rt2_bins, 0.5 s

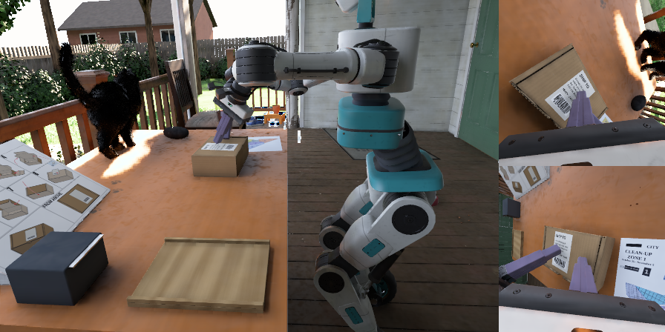R 533 -2 86, -1 60 -80, 12 -79 -60, 0. L 534 84 98, 50 -17 -85, 80 -28 53, 0. Base. Camera 127 1146 413, 25 -90 -35, -97 -25 -5

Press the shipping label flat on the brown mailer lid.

0 128 128 128 128 128 128 255 155 120 117 128 128 128 254 128 128 128
